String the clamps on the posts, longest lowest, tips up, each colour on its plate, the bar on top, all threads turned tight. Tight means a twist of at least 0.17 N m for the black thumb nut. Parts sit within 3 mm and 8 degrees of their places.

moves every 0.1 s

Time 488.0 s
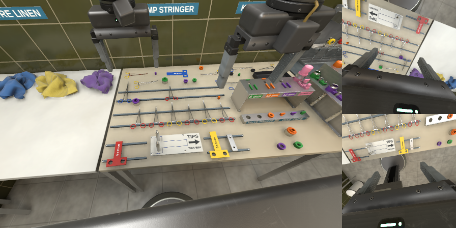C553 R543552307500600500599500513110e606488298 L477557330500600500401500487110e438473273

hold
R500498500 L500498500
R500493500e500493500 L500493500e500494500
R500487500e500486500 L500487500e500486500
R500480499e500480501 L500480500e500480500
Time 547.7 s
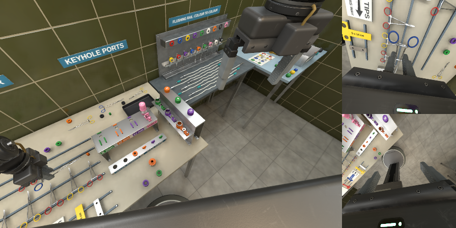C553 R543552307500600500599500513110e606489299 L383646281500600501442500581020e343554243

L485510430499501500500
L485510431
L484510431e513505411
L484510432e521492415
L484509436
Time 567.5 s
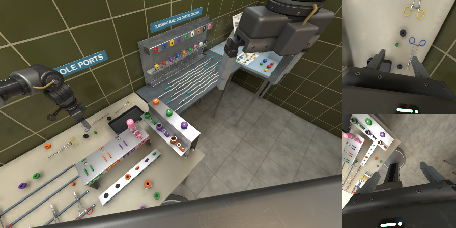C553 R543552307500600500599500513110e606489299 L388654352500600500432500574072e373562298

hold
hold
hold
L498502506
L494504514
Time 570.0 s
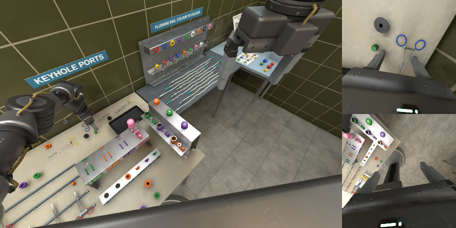C553 R543552307500600500599500513110e606489299 L383680365500600500431500573072e400583311

L500501500500501500460
L500501500500501500460
L500501500500500500460
hold
L500501499500500500460
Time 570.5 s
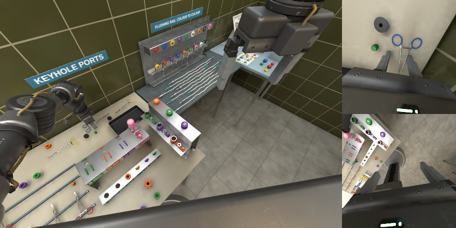C553 R543552307500600500599500513110e606489299 L383680365500600500432500573037e400584311

L499501499500500500472
L499501500
hold
hold
hold
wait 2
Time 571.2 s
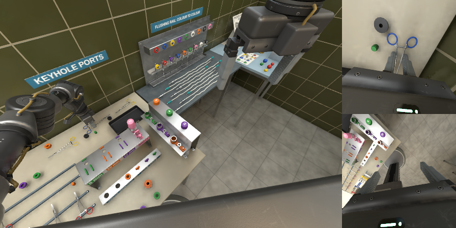C553 R543552307500600500599500513110e606489299 L383680364500600500432500573021e400583311

L500494500
L500484500
L499466500
L500451498
L502443492500503500500e462455486
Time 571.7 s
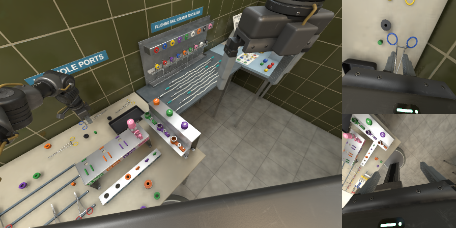C553 R543552307500600500599500513110e606489299 L383665364499600500432499573021e390574308

L504445483500508500500e460456480
L506457468500515500500e455465471
L509473456500520499500e457470466
Re500500500 L511484447499524499500e462477464
L512489444499525499500e467484464
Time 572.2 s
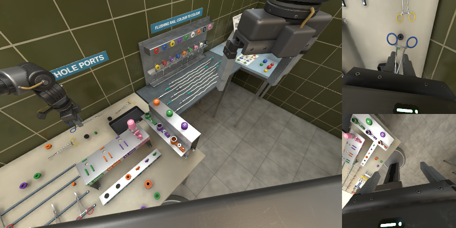C553 R543553307500600500599500513110e606489299 L387648345499600501458499591021e368556294

L511492447499524500500
L510491453499522500500
L508494462498517500500
L506496470499514499500
L504497480499509499500
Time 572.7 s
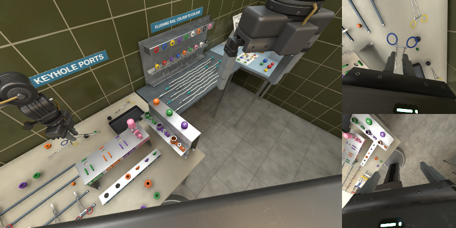C553 R543552307500600500599500513110e606489299 L391644325500600501489499599021e357553280

L503499487499506500500
hold
L501500498
hold
hold
hold
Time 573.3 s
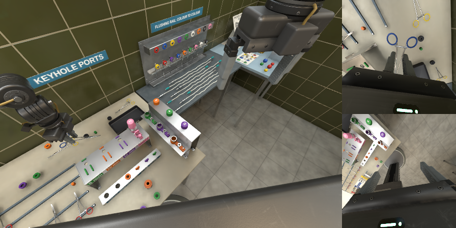C553 R543552307500600500599500513110e606489299 L391644322499600500493500600021e356552279

B498500503
B492500512
B484500525
L499499497 B476499539
R498498495 L498499495 B468499550
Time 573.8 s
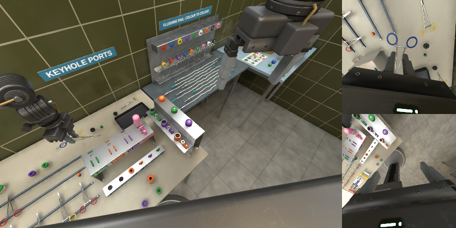C553 R543552307500600500599500513110e605489297 L391644322499600500493500600021e356552278

B462498559
R499499497 L499499497 B457497566
B454497571
B452497571
B452497573
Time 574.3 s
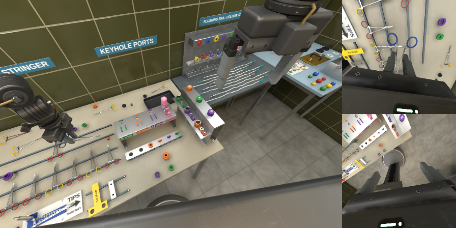C553 R543552307500600500599500513110e606489299 L391644322500600500493500600021e357552278

B454497573
B457497568
B461497560
B467498549
B474499538
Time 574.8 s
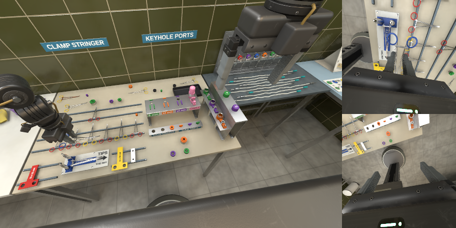C553 R543552307500600500599500513110e606489300 L391644322500600500493499600021e357552279

B482499526
L502500503 B490499515
R502501503 L502501504
hold
hold
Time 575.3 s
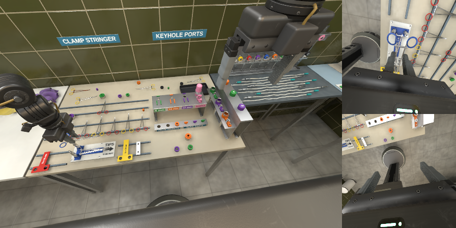C553 R543552307500600500599500513110e606489299 L391644322499600500493500600021e357552279

hold
hold
hold
hold
hold
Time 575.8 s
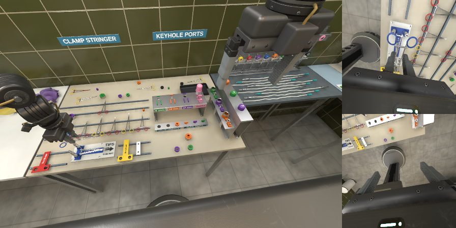C553 R543552307500600500599500513110e606489299 L391644322499600500493500600021e357552279

hold
hold
L500505498 B500500500
L499512497
L498519497500501500500
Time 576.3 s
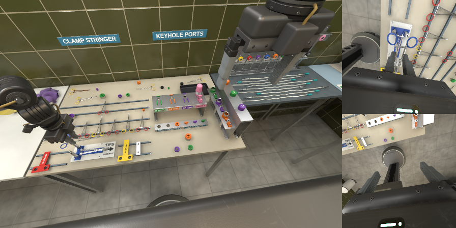C553 R543552307500600500599500513110e606489299 L391647322499600500493500600021e356554279

L498522498
L499518497
L500512498
L500505499
hold
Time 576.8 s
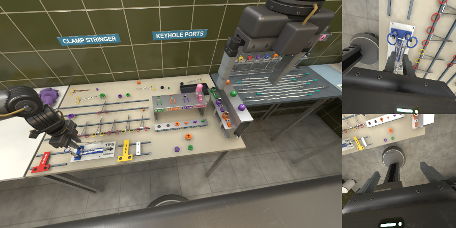C553 R543552307500600500599500513110e606489299 L390655321499600500494500600021e357558279

hold
hold
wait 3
L500506500500500499500
L500514500
L500525500
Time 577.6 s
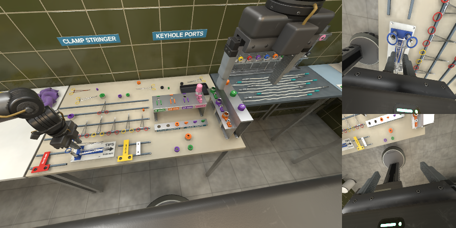C553 R543552307500600500599500513110e606489299 L390657321500600500493500600021e356560279

L500533500
L500535500
L500530500e506515506
L500521500
L500512499
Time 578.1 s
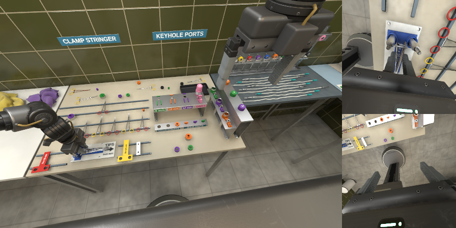C553 R543552307500600500599500513110e606489299 L390673321500600500494500600021e359568282

L500505499
L501502500500499500511
L500500500
hold
hold
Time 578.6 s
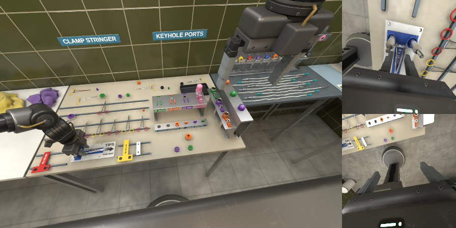C553 R543552307500600500599500513110e606489299 L390674321500600500493500600032e359569282

hold
hold
L500493500
L500483500500500500508
L501468500
L503457500500498500514
